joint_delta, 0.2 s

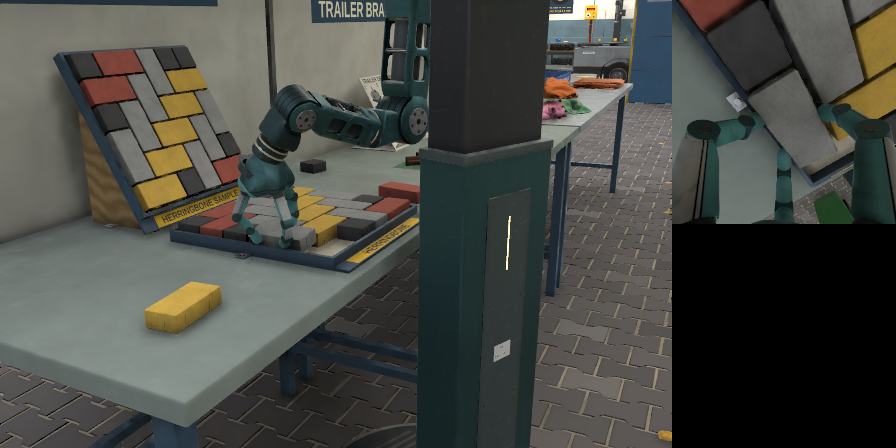R joints -94 -2 109 -28 -85 -145, 115 304 42, 6 -16 -99, -60 -79 9, 63, tips 0 -34 150, 45 26 153, -29 17 150. Torso joints 787. Base. Camera -874 904 414, 77 -57 -29, -60 -80 -2

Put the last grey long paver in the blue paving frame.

R504496499504509502485t500506498i471483492m512493495 B500500500
